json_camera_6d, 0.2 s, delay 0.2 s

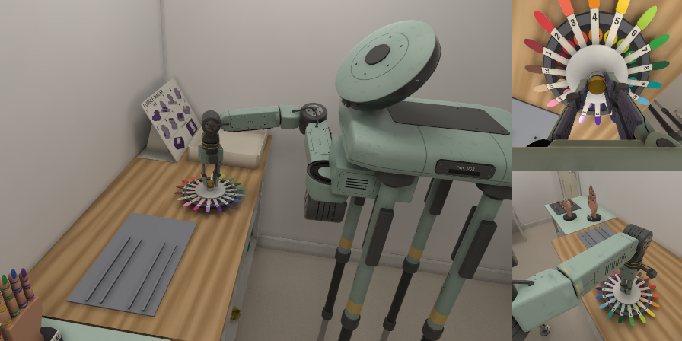R -176 40 1455, -7 86 50, 94 -12 33, 28. Base. Camera 853, 7 -86 -50
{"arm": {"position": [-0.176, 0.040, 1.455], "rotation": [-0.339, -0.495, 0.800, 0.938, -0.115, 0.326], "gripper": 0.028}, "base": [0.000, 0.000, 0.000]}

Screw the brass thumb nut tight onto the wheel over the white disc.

{"arm": {"position": [-0.176, 0.040, 1.455], "rotation": [0.529, -0.394, 0.752, 0.846, 0.317, -0.429], "gripper": 0.024}, "base": [0.000, 0.000, 0.000]}
